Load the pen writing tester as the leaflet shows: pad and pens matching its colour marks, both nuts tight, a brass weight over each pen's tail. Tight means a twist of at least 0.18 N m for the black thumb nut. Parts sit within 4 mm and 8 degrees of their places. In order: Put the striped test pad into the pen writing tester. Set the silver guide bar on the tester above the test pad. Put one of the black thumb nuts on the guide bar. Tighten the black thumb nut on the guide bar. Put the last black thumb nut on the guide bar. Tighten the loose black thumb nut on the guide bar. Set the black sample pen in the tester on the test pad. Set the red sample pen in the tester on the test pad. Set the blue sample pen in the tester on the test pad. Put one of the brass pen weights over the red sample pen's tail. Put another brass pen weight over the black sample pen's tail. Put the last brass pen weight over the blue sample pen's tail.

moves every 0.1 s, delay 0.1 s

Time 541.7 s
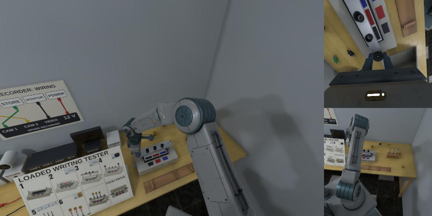C539 R466678360502600500481501402029e520565319

R499501499500517500500
hold
R499501499500501500500
hold
hold
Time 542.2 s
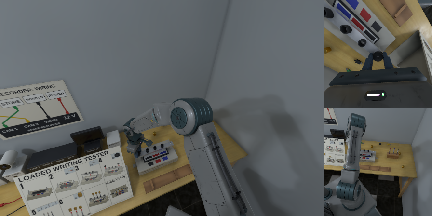C539 R466678360502600500465501406029e518564318

R499501499500499500515
R499501499500499500510
hold
hold
R501500501500488500500
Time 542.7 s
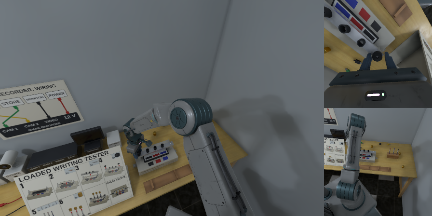C539 R466679360502600500466501406039e518564318

R501499501500466500500
R501499500500451500500
R501499500500447500500
R500500500500447500500
R500500500500446500500
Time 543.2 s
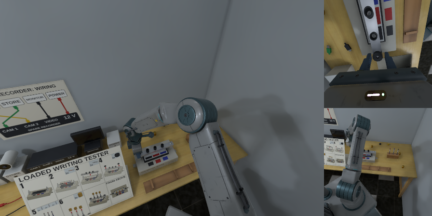C539 R466679360502600500547500412039e525568323

R500500500500446500500
R500500500500447500500
R500500500500447500500
R500500500500446500500
R500500500499446500500
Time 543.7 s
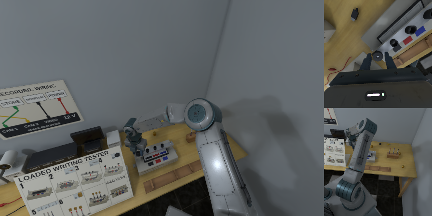C539 R466679360502600500600498494039e533574329

R500500500500447500500
R500500500500447500500
R499500499500446500500
R500500500500446500500
R500500500500446501500
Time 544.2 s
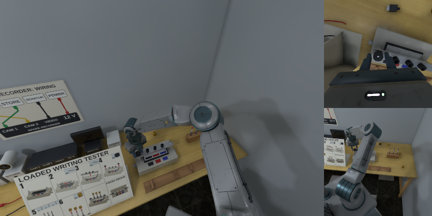C539 R466679360502600500549499587039e538581333

R500500500500447500500
R500500500500447500500
R500500500500458500500
R501500500500480500500
hold
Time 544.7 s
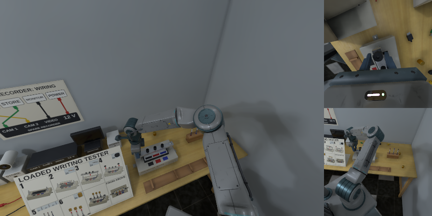C539 R466679360502600500482500598039e542586335

hold
hold
hold
R501500500500500500461
hold
hold
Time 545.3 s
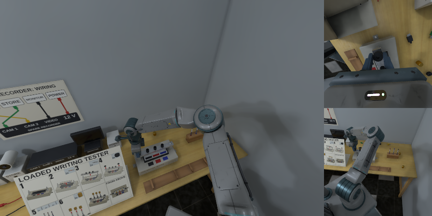C539 R466679360502600500483500598029e542586335

hold
R501500500500503500500
R501500500500522500500
R501501500500542500500
R501501500500550500500
R501501499500551500500e494491496
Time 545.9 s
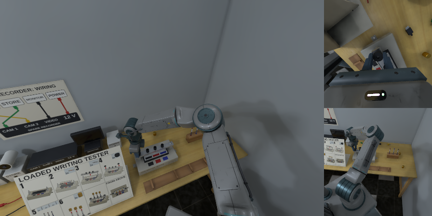C539 R466679360502600500524499597029e540583334

R501501499500552500500
R501501499499552500500
R501501499500552500500
R501501499500552500500
R501501499500552500500
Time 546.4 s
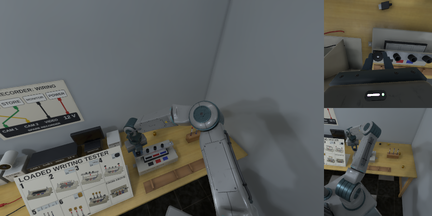C539 R466679360502600500594498534029e535576330

R501501499500552500500
R500501499500551500500
R500501499500551500500
R500501499500552500500
R500501499500552500500
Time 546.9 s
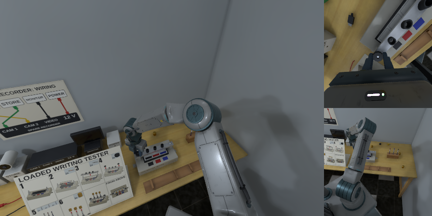C539 R466679360502600500581499441029e528570326

R500501499500551500500
R500501499500551500500
R500501499500552500500
R500501499500549500500
R500501499500537500500
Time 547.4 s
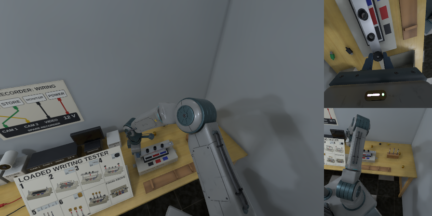C539 R466679360501600500488500401029e521565320

R500501499500524500500
R500501499500512500500
hold
hold
R500501499500499500515
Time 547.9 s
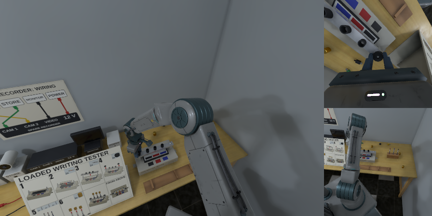C539 R466679360501600500465501406029e519564319

R500501500500499500510
R500500501500496500500
R500499500500477500500
R500499500500457500500
R501499500500448500500
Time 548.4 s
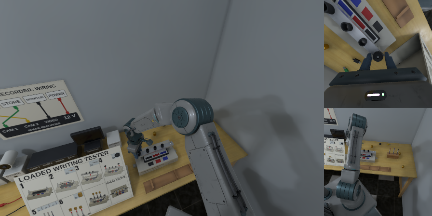C539 R466679360502600500498500400039e522566321

R500500500500446500500
R500500500500446500500
R500500500500447501500
R501500500500447500500
R500500500500446500500
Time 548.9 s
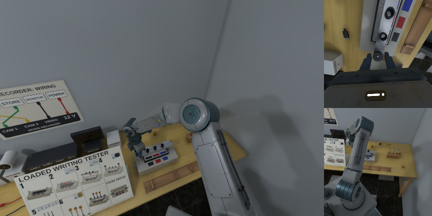C539 R466679360502600500584498446039e530571327

R499500500500446500500
R500500500500447501500
R501500500500447501500
R501500500500446500500
R500500500500446500500
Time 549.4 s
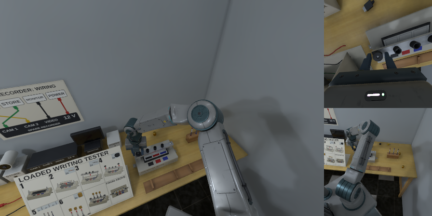C539 R466679360502600500590499544039e536578331

R500500500500447500500
R499500499500447500500
R499500499500446500500
R500500500500446500500
R501500500500450500500
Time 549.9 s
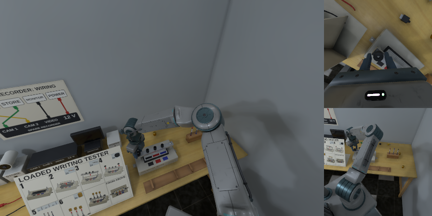C539 R466679360502600500510500599039e541585335

R501500500500469500500
hold
hold
hold
hold
hold
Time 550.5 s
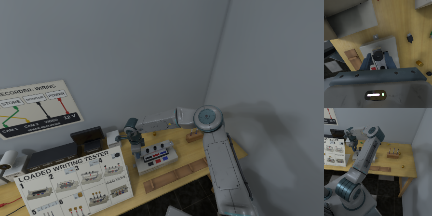C539 R466679360502600500483500599039e542587335

R501500500
hold
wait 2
R500500500500500500461
hold
hold
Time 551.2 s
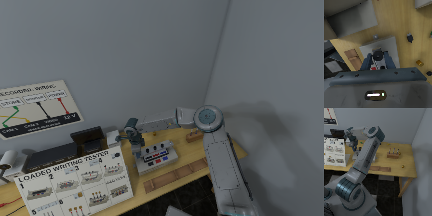C539 R466679360502600500483500599029e542587335

hold
R500500500500511500500
R500500500500532500500
R500500500500547500500
R500500500500551500500e495491496
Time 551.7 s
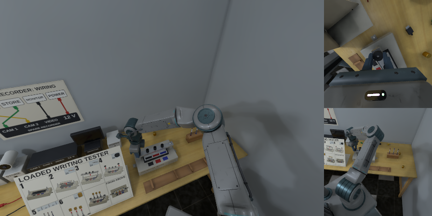C539 R466679360502600500524500597029e540584334

R500500500500551500500
R500500500500552500500
R500500501500552500500
R500501501500552500500
R500501501500552500500
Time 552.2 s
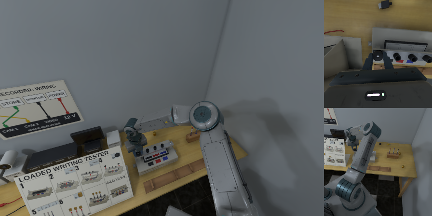C539 R466679360502600500597498525029e536578331

R501501501500552500500
R501501501500551500500
R501501501500551500500
R501501501501552500500
R501501501501552500500
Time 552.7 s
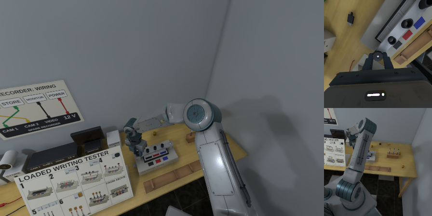C539 R466679360501600500581499441029e529571327

R502501501500552500500
R502501501500552499500
R502501500500551499500
R502501500500551499500
R502501500500544499500
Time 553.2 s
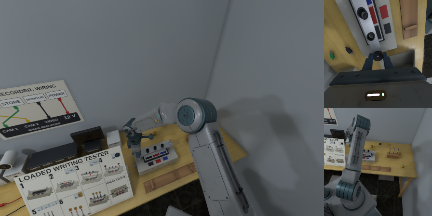C539 R466679360501600500496500400029e522566321

R502501500500531499500
R503501500500518499500
hold
hold
hold
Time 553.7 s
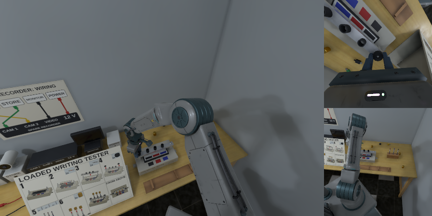C539 R466679361501600500465501406029e520565319

R502501500500500499514
R502501500500500499510
hold
R500500499
R500499498500487500500
R500499499500465500500
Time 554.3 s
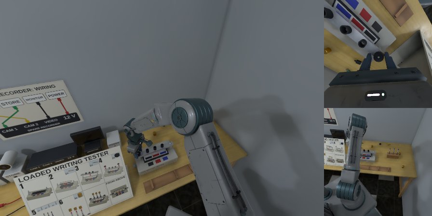C539 R466679360502600500472501404039e520565320

R500500500500451500500
R500500500500447500500
R500500500500446500500
R500499500500446500500
R500500500500447500500
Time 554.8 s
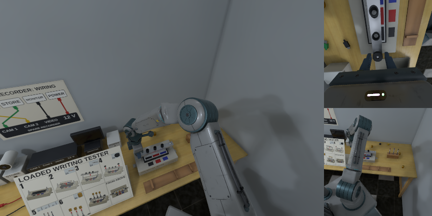C539 R466679360502600500557499417039e528570325

R500500500500447500500
R501500500500446500500
R501500500500446500500
R500500500500447500500
R500500500500447500500
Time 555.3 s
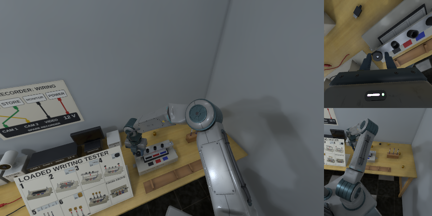C539 R466679360502600500599498515039e535576330

R501500500500447500500
R501500500499447500500
R500500500499446500500
R500500500500446500500
R500500500500447501500
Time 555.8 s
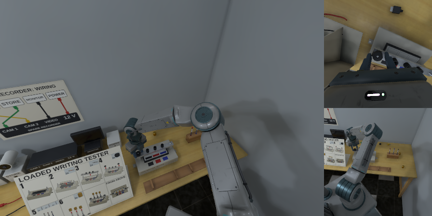C539 R466679360502600500549499587039e540583334

R500500499500447500500
R500500500500458500500
R500500500500480500500
hold
R500500500500500500500
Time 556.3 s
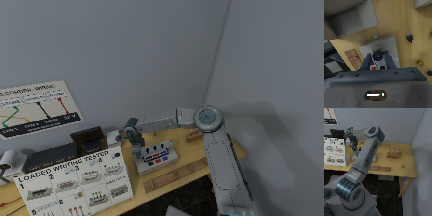C539 R466679360502600500483500598039e542587335

hold
R500500499500500500461
hold
hold
hold
R500500499500512500500
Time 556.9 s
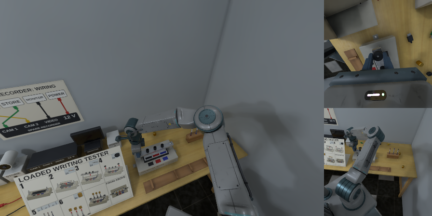C539 R466679360502600500483500598029e542587335

R500500499500532500500
R500501499500546500500e495493497
R500501500500551500500
R500501500500552500500
R500501500500552500500
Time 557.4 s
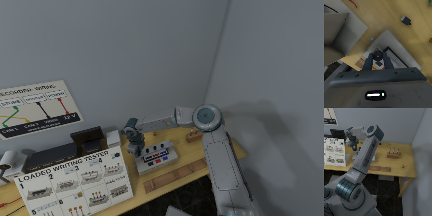C539 R466679360502600500551499586029e539582333

R500501500500552500500
R500501500500552500500
R500501500500551500500
R501501501500551500500
R501501501500552500500
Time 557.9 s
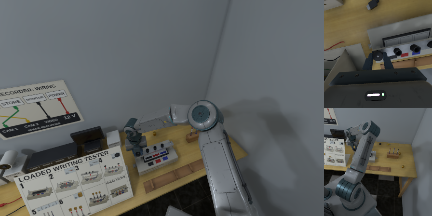C539 R466679360501600500600499496029e534575329

R501501501500552500500
R501501501500552500500
R501501501500552500500
R502501500501552499500
R502501500501551499500
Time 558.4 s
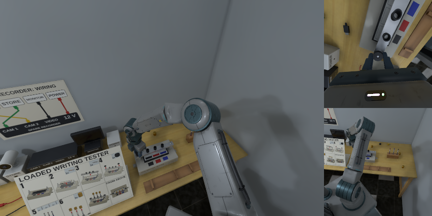C539 R466679360501600500560499420029e527569324

R502501500500551499500
R502501500500552499500
R502501500500544499500
R502501500500531499500
R502501500500517499500
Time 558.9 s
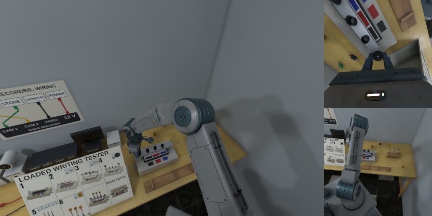C539 R466679361501600500471501404029e520565320

R502501500500507499500
hold
hold
R502501499500499499515
R502501499500499499511
